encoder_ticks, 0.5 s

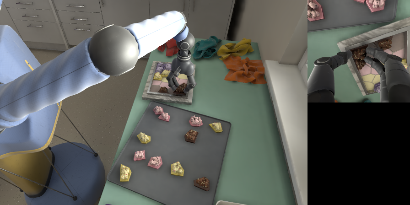R joints 120 10 -119 88 -68 32 24, 815 43 72, -2 0 -100, -79 61 2, 37, tips 0 -30 176, 15 29 178, -15 28 178. Torso joints 465. Base. Camera 634 -766 835, 3 69 -73, 100 -8 -3
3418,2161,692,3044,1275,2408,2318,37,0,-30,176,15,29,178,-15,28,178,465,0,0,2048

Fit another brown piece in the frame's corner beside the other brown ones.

3408,2157,688,3041,1276,2403,2314,21,0,-28,176,15,27,178,-15,26,178,465,0,0,2048
